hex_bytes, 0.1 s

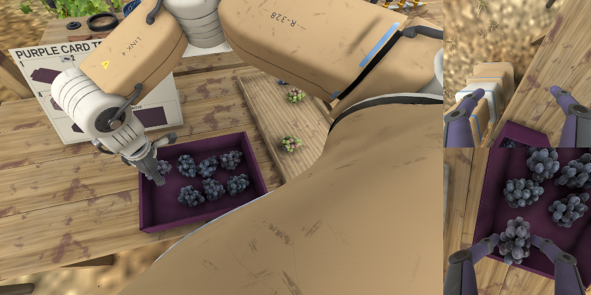R -180 502 222, -1 99 11, 47 10 -88, 49, tips 0 -36 146, 0 29 146. L -427 394 -59, 0 100 0, -66 0 75, 111, tips 0 64 146, 0 -63 147. Base. Head -40 59. Camera 584, 0 86 51, 100 0 0

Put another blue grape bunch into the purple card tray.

7FD80989D800800800BB38008008008008008007F98037FE8008008001E9800800800800800800800800800800800
